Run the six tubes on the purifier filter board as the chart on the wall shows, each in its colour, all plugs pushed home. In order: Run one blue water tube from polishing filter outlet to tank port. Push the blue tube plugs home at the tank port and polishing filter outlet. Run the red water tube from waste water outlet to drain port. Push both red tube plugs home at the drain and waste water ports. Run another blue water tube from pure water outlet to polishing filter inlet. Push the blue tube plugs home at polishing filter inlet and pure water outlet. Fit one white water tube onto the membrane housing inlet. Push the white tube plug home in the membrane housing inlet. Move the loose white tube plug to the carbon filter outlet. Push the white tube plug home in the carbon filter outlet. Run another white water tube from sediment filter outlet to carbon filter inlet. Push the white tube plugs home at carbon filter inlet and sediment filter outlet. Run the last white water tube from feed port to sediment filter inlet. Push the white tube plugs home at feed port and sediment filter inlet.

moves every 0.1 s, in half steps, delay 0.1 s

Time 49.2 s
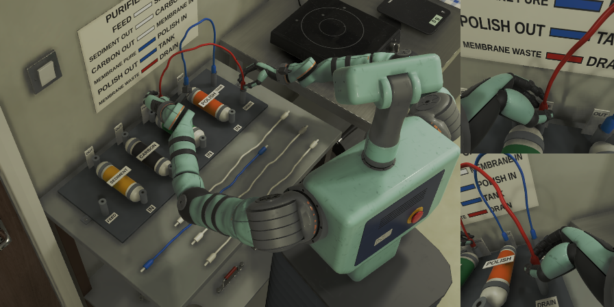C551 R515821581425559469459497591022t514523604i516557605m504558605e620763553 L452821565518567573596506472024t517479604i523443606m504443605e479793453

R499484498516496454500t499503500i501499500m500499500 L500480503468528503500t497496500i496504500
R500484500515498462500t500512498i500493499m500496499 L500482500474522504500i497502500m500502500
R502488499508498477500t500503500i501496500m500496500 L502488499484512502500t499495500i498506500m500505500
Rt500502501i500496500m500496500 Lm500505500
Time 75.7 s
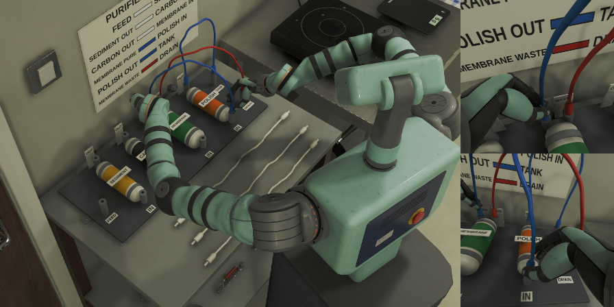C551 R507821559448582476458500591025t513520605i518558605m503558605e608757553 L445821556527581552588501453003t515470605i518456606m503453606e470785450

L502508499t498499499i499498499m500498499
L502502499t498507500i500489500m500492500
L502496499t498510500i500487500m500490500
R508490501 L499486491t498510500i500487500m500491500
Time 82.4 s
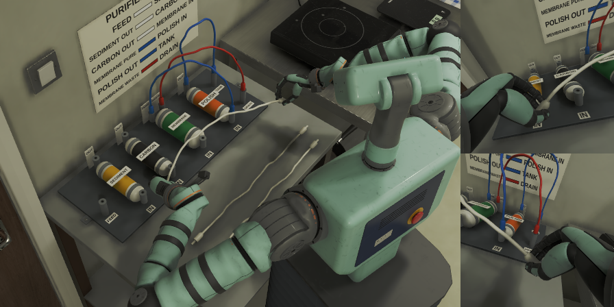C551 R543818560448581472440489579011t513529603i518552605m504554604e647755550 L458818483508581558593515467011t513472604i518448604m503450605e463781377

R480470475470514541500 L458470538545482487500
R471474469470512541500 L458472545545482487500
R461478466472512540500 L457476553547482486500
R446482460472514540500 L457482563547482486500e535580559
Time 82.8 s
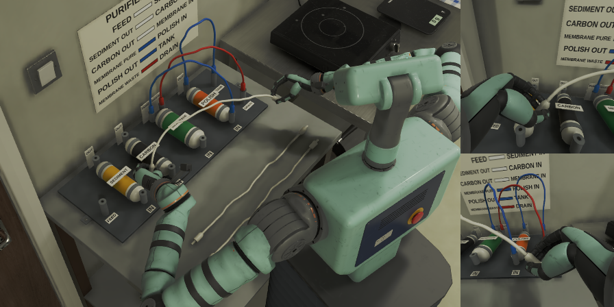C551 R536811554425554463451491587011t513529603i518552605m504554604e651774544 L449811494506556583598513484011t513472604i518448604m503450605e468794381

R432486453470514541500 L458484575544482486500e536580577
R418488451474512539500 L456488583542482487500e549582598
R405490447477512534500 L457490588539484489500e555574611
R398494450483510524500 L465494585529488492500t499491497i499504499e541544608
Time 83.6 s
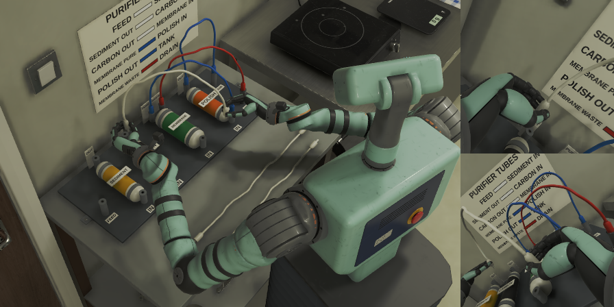C551 R496807536407509465464500593011t513529603i518552605m504554604e615812521 L430807528495514599600500505010t512472604i517448604m503450605e482813421

R443522479 L484520536
R471514487500500500500 L494510519
hold
L504496499
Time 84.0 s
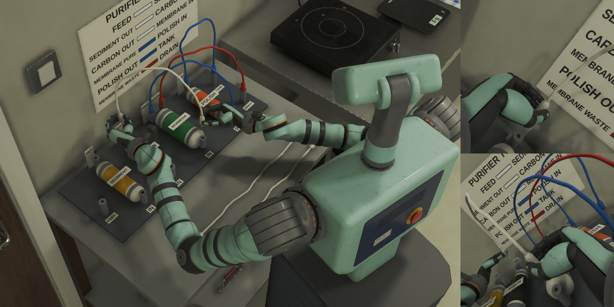C551 R485811533407508465465500594011t513529603i518552605m504554604e607814516 L427811535494513599600500506010t512472603i517448604m503450605e483812427

hold
hold
hold
R504518495e501504494 L503514498501502512500
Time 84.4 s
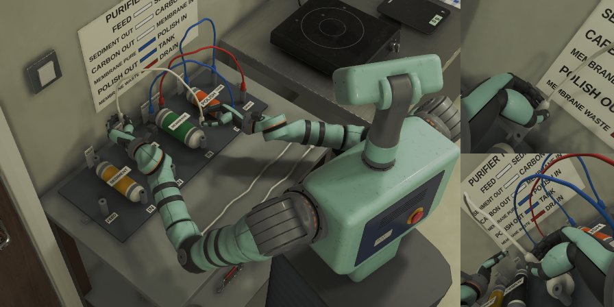C551 R485811533407509465465500594011t513529603i518552605m504554604e606814517 L427811535494513599600500506010t512472603i517448604m503450605e483812427

R507540493 L506534498501502522500
R505544494499500498500 L506540498500502517500e554522530
R505536496 L506536498499502508500e548516529
R503522498 L506524498e531508522
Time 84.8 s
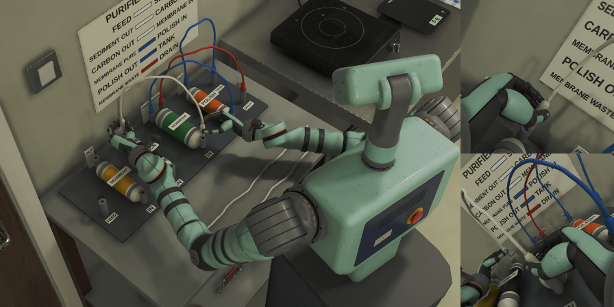C551 R486820532407509465465501594011t513529603i518552605m504554604e607817512 L427820535495513599599511504010t512472603i517448604m503450605e493816431

R502512499 L504512499e518502514
R502506499 L502504499e510500510
R502502499 L500502497e506500508
R500500500 L500500500e503500508
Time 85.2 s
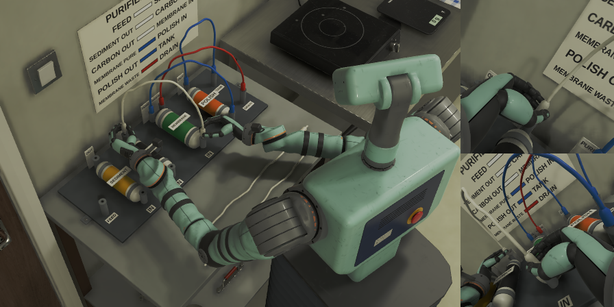C551 R486823532407509465465501594011t513529603i518552605m504554604e606817510 L428822535495513599599512504010t512472603i517448604m503450605e495817433

R500500500 L501498502e503498508
R503500498 L503500498
R506500498
R504500499 L503500498
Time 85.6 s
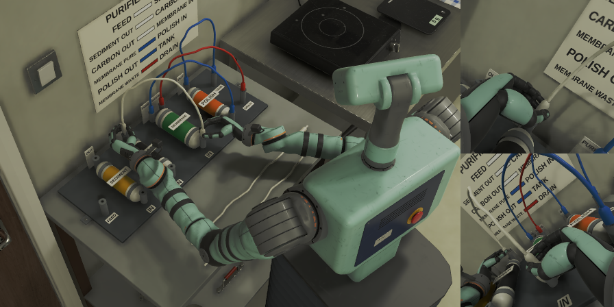C551 R486823532407509465465501594011t513529603i518552605m504554604e606818510 L428823535495513599599512504010t513472603i517448604m503450605e496817434

R500500500
L502500499
L500500500
R502500499
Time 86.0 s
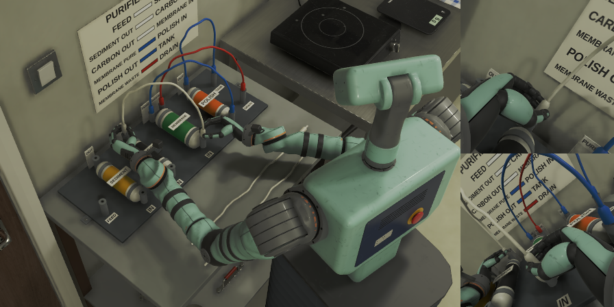C551 R486823532407509465465501594011t513529603i518552605m504554604e606818510 L428823535495513599599512504010t513472603i517448604m503450605e497817434

hold
hold
Rt500511497i499491498m500497499 Lt499490497i500507498m501507497
R498502501t501519492i499486495m500494497 L500500500498500501500t500481493i500512496m501509496
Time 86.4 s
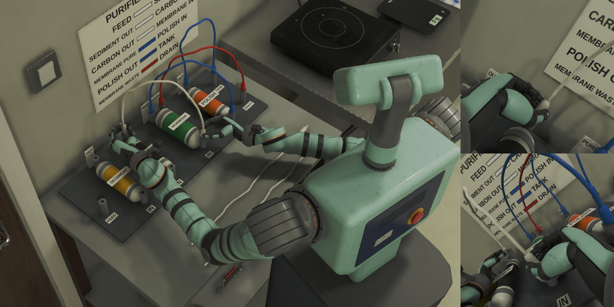C551 R486823532407509465465501594011t513529604i518552605m504554604e606818509 L428823535494513599599512504010t513472603i517448604m503450605e497817434

R498504501t502522491i499484494m500493497 L498504501t500479491i500514494m501510495
R502506499t502523490i499483493m500492497 L502506499497500500500t500478491m500510495
R506508498t501522490 L505506496i499514495
R503510498 L500508497497500500500m500511496
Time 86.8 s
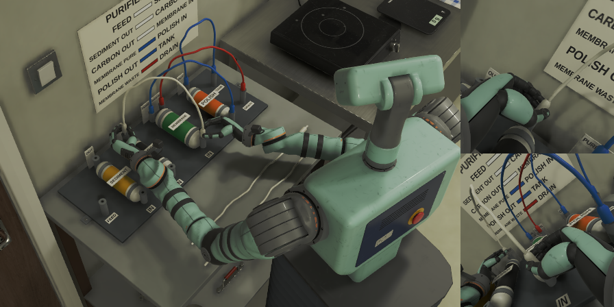C551 R486824532407509465465501594009t514531604i517552605m504553604e606818509 L428823535495514599599512504009t513471603i518449604m504450605e496816434

R497512500 L497510502494500499500m500511495
R497512500 L497512502
R499510498 L500514500
L500508500497500500500
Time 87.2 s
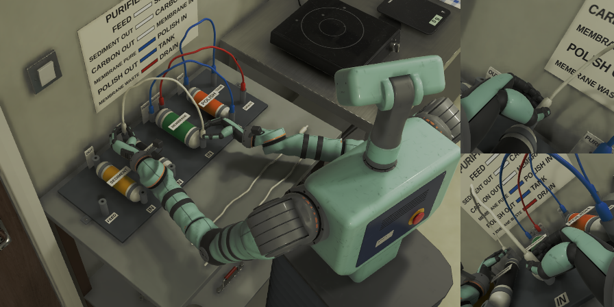C551 R486825532407508465465500594009t514531603i516552605m503553604e605818508 L428825535495516599599512503008t516470603i517449605m503450605e496816435

L500506500t495480491i500515494
Rt499521491i501482493 Lm501506498
hold
hold
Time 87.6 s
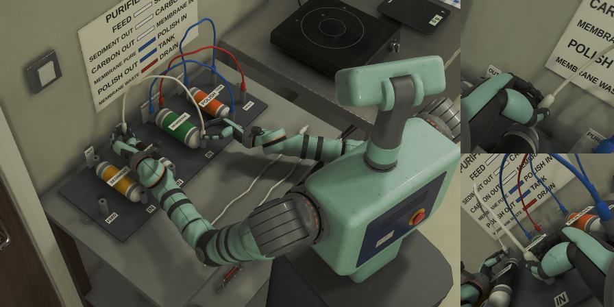C551 R486825532407509465465500594009t515531604i520552605m504553604e605818508 L428826536496519598599511502007t514471604i519449605m503454604e493815433

Lt502478490i498514494
hold
hold
hold
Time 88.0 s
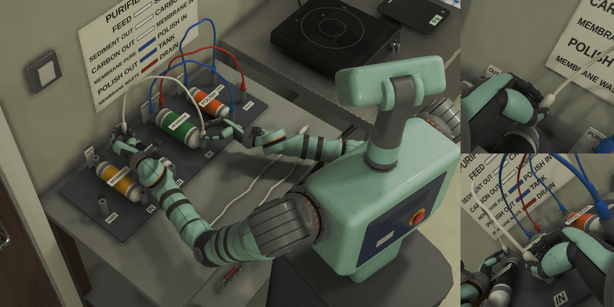C551 R486826532407509465465501594009t515530604i521552605m504553604e605818508 L428826536496520598599511502007t515470603i518448605m504453604e492815433

hold
L502498496
Rt497522490i496483493 L503498493
L501498494
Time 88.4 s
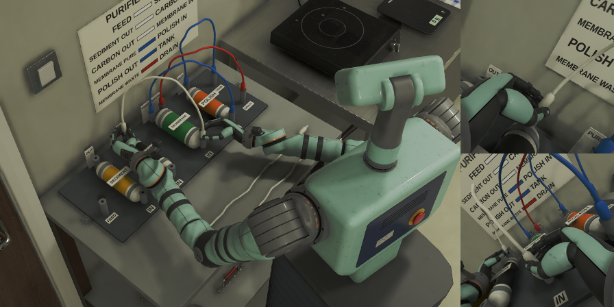C551 R486826532407509465465501594009t515530604i520551605m503553604e605818508 L428826535496519598599512502007t515470603i518448605m504453605e492815432

L498498497
L496500501
L496500505
L501500504
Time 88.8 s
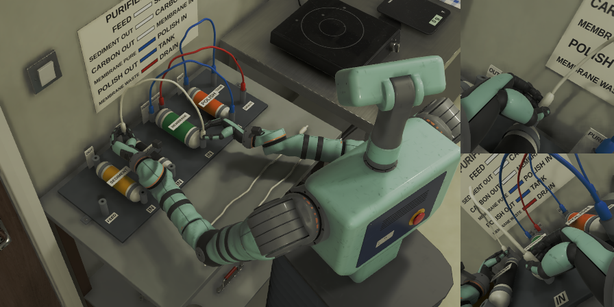C551 R486825532407509465465501594009t514531604i518552605m503553604e605818508 L427826536496519598599512502006t516470603i518448605m504454604e493815434

L504500502
L504500499
L502502499
hold
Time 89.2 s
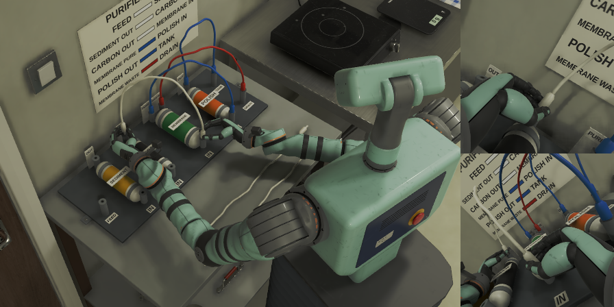C551 R486825532407509465465501594009t514531604i518552605m503553604e605818508 L428826536496519598599512501006t516470603i518448605m504454604e493815433

R498506501
hold
hold
L502500499
hold
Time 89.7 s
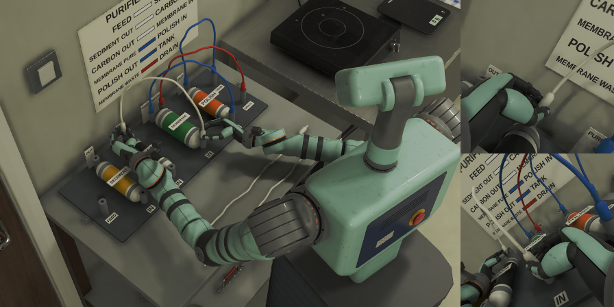C551 R486825532407509465465501594009t514531604i518552605m503553604e605818508 L428826536496519598599512501006t516470603i518448605m504454604e493815434

Rt497521490
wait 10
Rt496521490i499482492
hold
hold
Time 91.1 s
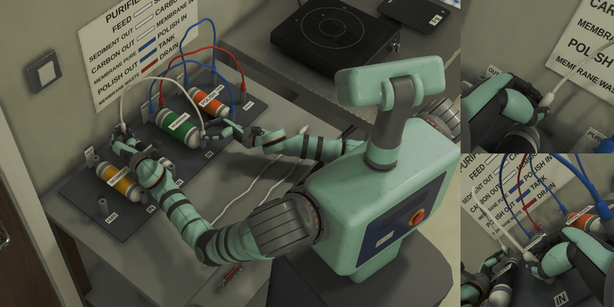C551 R486825532407509465465501594009t514530604i520551605m503553604e605818508 L428826536496519598599512501006t516470603i518448605m504454604e493815433

hold
hold
hold
hold
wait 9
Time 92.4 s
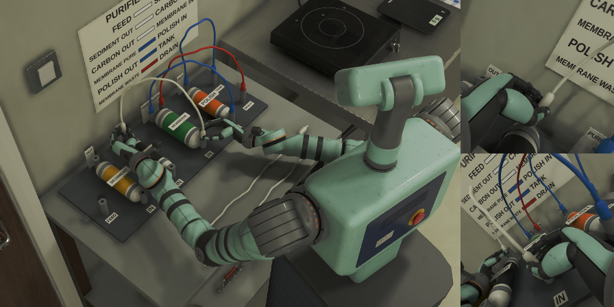C551 R486826532407509465465501594009t513530604i521551605m503553604e605818508 L428826536496519598599512501006t516470603i518448605m504454604e493815433

hold
hold
Rt498522490i496482492m501493498
hold
hold
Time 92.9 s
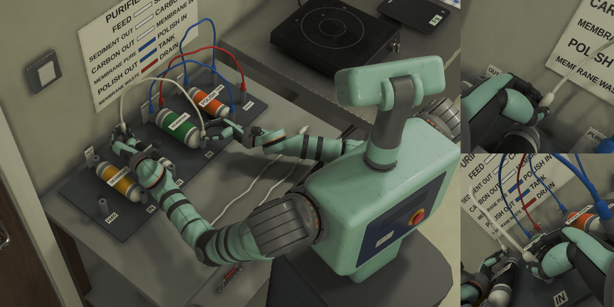C551 R486826532407509465465501594009t513530604i523550605m504553604e605818508 L428826536496519598599512501006t516470603i518448605m504454604e493815433

hold
Rt499522490i493482491m500494498
hold
hold
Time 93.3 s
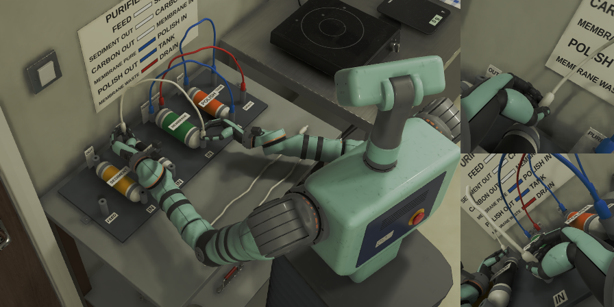C551 R486826532407509465465501594009t513530604i525550604m504552604e605818508 L428826536496519598599512501006t516470603i518448605m504454604e493815433

Rt499523490i492481491
hold
hold
Rt501523490i497482492
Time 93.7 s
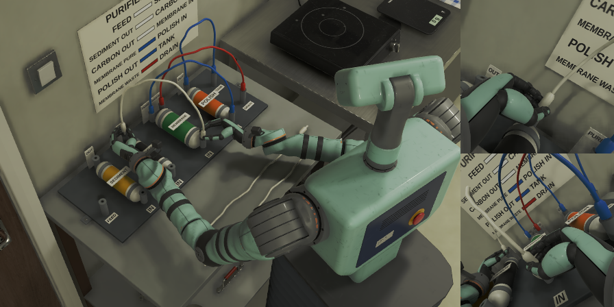C551 R486826532407509465465501594009t512530604i518550605m504553605e605818508 L428826536496519598599512501006t516470603i518448605m504454604e493815433

Ri499483493
hold
Ri501484494
Ri498482492
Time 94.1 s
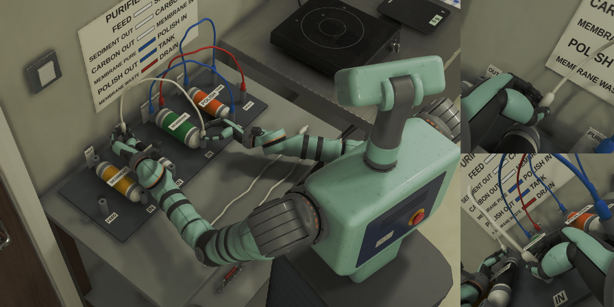C551 R486826532407509465465501594009t514530604i520551605m504552605e605818508 L428826536496519598599512501006t516470603i518448605m504454604e493815433

hold
hold
Ri496481491
hold
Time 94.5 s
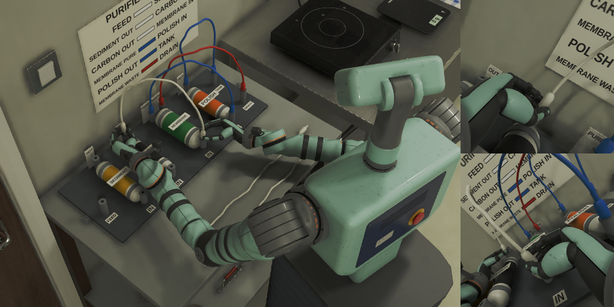C551 R486826532407509465465501594009t514530604i520551605m504552605e605818508 L428826536496519598599512501006t516470603i518448605m504454604e493815433

hold
Ri502484494
hold
hold
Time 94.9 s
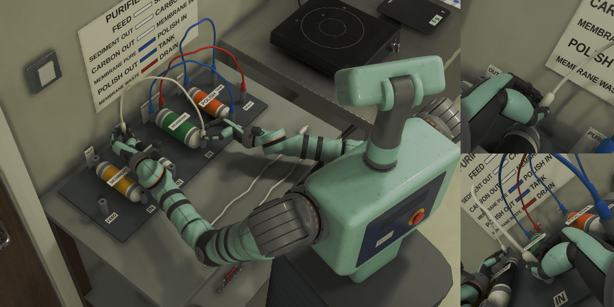C551 R486826532407509465465501594009t514530604i515551605m504552605e605818508 L428826536496519598599512501006t516470603i518448605m504454604e493815433

hold
hold
Rt499522490i502483493
hold
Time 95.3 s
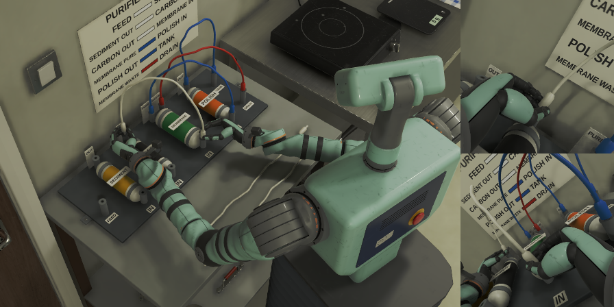C551 R486826532407509465465501594009t514530604i515551605m504553605e605818508 L428826536496519598599512501006t516470603i518448605m504454604e493815433

hold
hold
hold
hold
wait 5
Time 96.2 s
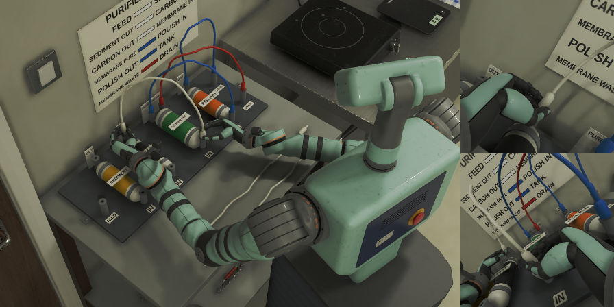C551 R486826532407509465465501594009t514530604i517551605m504552605e605818508 L428826536496519598599512501006t516470603i518448605m504454604e493815433

Rt498522490i499482492
hold
hold
Rt498522490i502483493
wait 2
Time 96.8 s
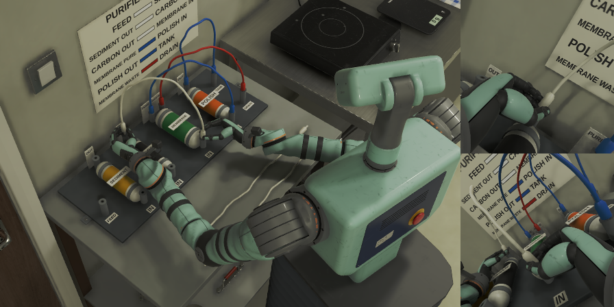C551 R486826532407509465465501594009t513530604i516551605m504553605e605818508 L428826536496519598599512501006t516470603i518448605m504454604e493815433

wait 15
Rt497522490
hold
hold
hold
hold
hold
hold
hold
hold
hold
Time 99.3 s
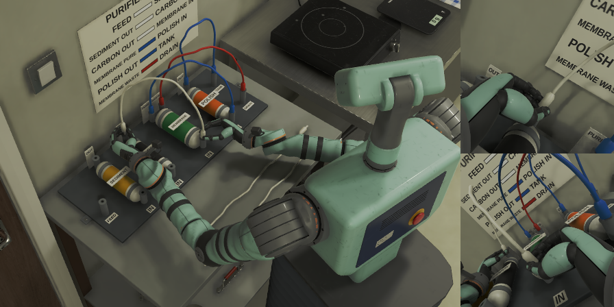C551 R486826532407509465465501594009t513530604i516551605m504553605e605818508 L428826536496519598599512501006t516470603i518448605m504454604e493815433

hold
hold
hold
hold
hold
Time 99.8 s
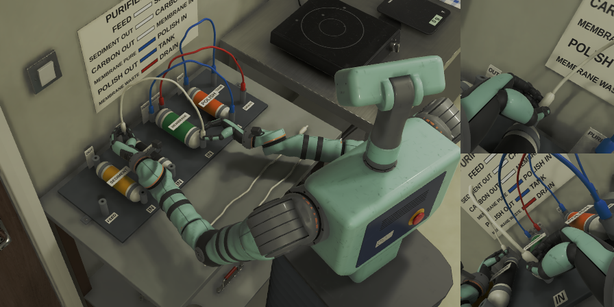C551 R486826532407509465465501594009t513530604i516551605m504553605e605818508 L428826536496519598599512501006t516470603i518448605m504454604e493815433

hold
hold
hold
hold
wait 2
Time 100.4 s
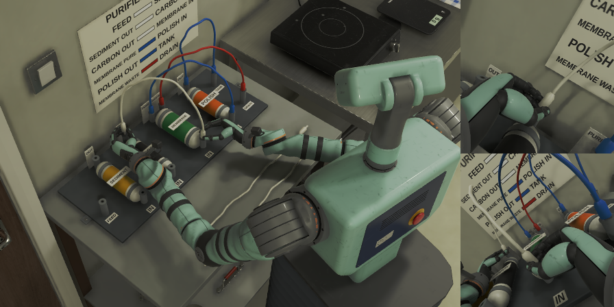C551 R486826532407509465465501594009t513530604i516551605m504553605e605818508 L428826536496519598599512501006t516470603i518448605m504454604e493815433

hold
hold
hold
hold
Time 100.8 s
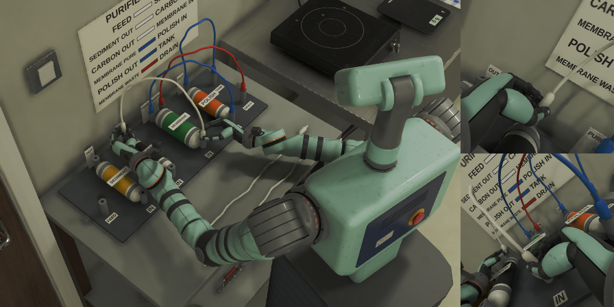C551 R486826532407509465465501594009t512530604i516551605m504553605e605818508 L428826536496519598599512501006t516470603i518448605m504454604e493815433

hold
hold
hold
hold
hold
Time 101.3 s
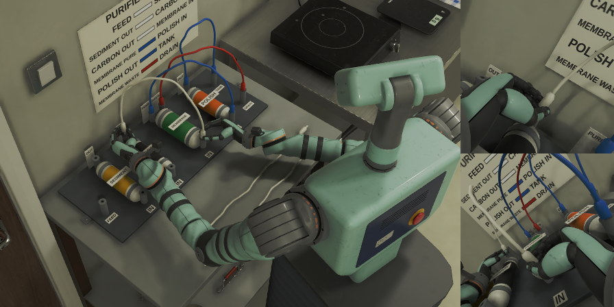C551 R486826532407509465465501594009t512530604i516551605m504553605e605818508 L428826536496519598599512501006t516470603i518448605m504454604e493815433

hold
hold
hold
hold
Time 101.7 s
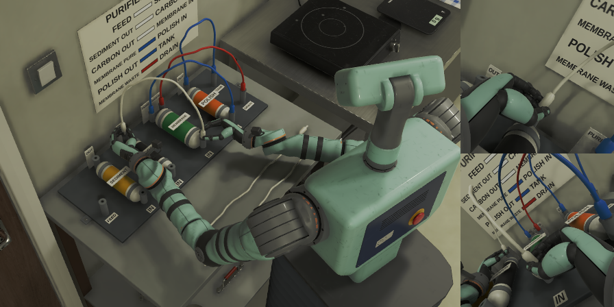C551 R486826532407509465465501594009t512530604i516551605m504553605e605818508 L428826536496519598599512501006t516470603i518448605m504454604e493815433

hold
hold
hold
L500490500490496500500
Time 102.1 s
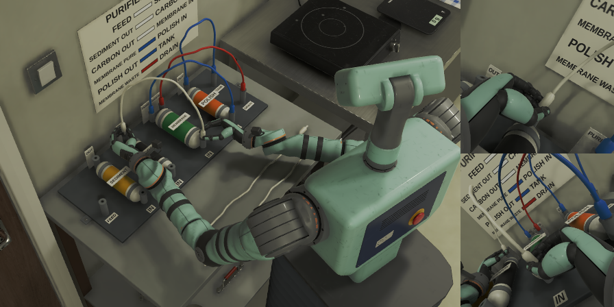C551 R486826532407509465465501594009t512530604i516551605m504553605e605818508 L428826536496519598599512501006t516470603i518448605m504454604e493815433

L503488498475494496500
L504492495471494494500e434468466
L504496495468496493500
L504494495469496495500
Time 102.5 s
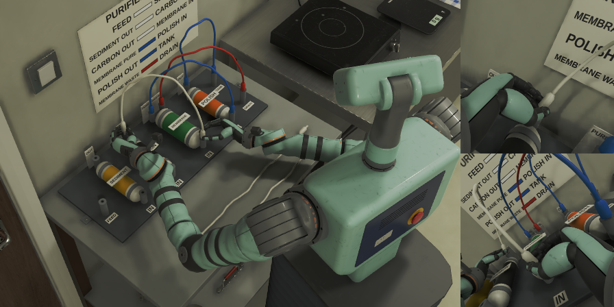C551 R486826532407509465465501594009t512530604i517551605m504552604e605818508 L428826535494536593600509503006t516470603i518448605m503453605e479809427

L503494498469496495500
L502494499466498495500
L500494500466498495500
L501494502469498495500
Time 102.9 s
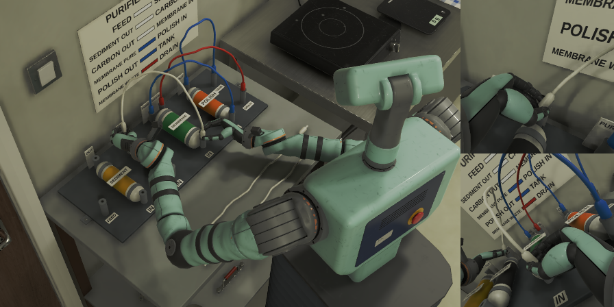C551 R486826532407509465465501594009t512530604i517551605m504552604e605818508 L428825534493558581600506504006t515470603i518448605m503453605e475804429

L501494502471498494500e486476525
L501496502480500497500
L502498503490500500500
L501498502493500500500
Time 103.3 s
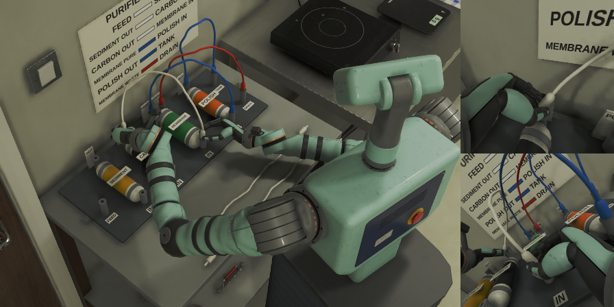C551 R486826532407509465465501594009t512530604i517551605m504552604e605818508 L428825534495571570600504504006t515470603i518448605m503453605e473801433

L502498499
L500498497496500501500t500482492i499513495
L500498497496500501500t500485494i499511496m500505497
L499498498496500501500t500486495i500510497m500504498
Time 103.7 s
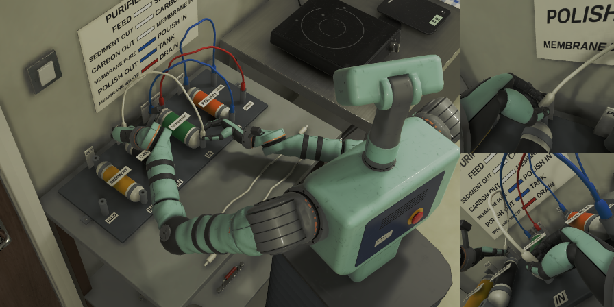C551 R486826532407509465465501594009t512530604i517551605m504552604e605818508 L428825534494574567600504503007t515470603i517448605m503453605e473800434

L498500501496500501500
L500500503496500501500
L503500500
L503500500497500500500t500483493i499512496m501504498
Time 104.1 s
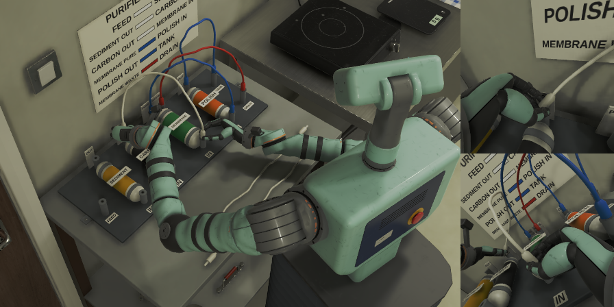C551 R486826532407509465465501594009t512530604i517551605m504552604e605818508 L428825534494576564600505503007t515470603i518448605m503453604e472800435

Lt501481492i499513495m501506497
Lt501478490i499515494m500507497
hold
Rt497517493i500487494m500496498 Lt501477490i499516494m500508497
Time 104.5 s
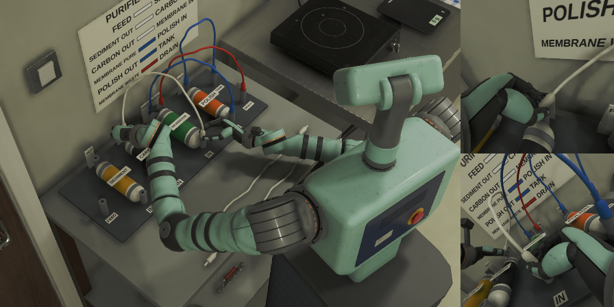C551 R486826532407509465465501594009t512530604i517551605m504552604e605818508 L428825534494577564600505503007t515470603i518448605m503453604e472800435

R500498500t499506498i500495498m500499499
R500494500502500499500t500499500i500501500m500501500
R498488501508500487500t500499500i500501500m500501500
R497484500513498473500t500499500i500502500m500502500
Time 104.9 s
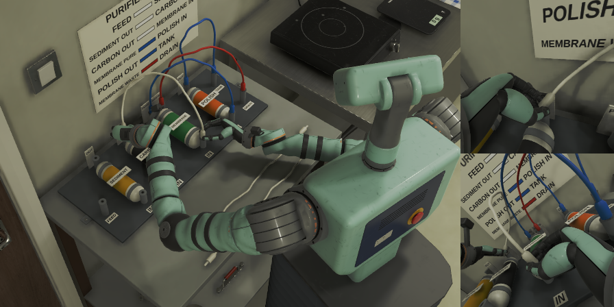C551 R486826532407511465465501594012t513528604i516552605m504553604e606817511 L428825534494577564600505503006t516469603i517447605m503454604e472800435

R499480498516496461500t500498500i500502500m500502500
R500480500519494454500t500493500i500506500m500506500
R500480500519494452500t500493500e472408591
R500480500519494452500i501503500m499503500e463408571
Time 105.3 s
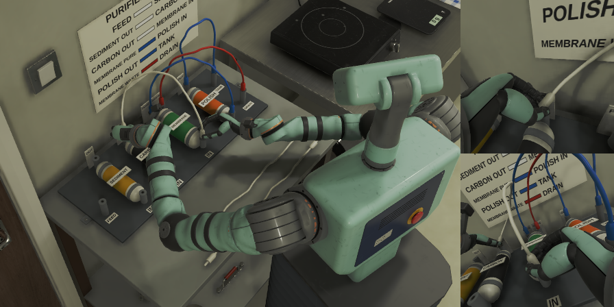C551 R485823532416542466462499593020t512524604i516557605m504557604e603801532 L428825534494577564600505503006t516469603i517447605m503454604e472800435

R497480500521494450500e454414553
R496480498522494452500t501503501i501498501m499499501e449420535
R497482500518496457500i501496501m500497501e451434521
R499482498514496465500t501505500i500495500m500496500e458448510
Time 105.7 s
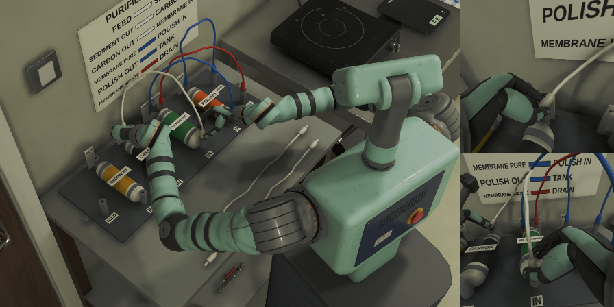C551 R485820533438574473459499591024t512522605i518558606m503559605e593784540 L428825534494577564600505503006t516469603i517447605m503454604e472800435

R500490497508498480500t500506500i500493500m500495500e474470504
Rt500506500i500493500m500495500e490488500
Rt500505500i500494500m500495500
Rt500505500i500493500m500495500
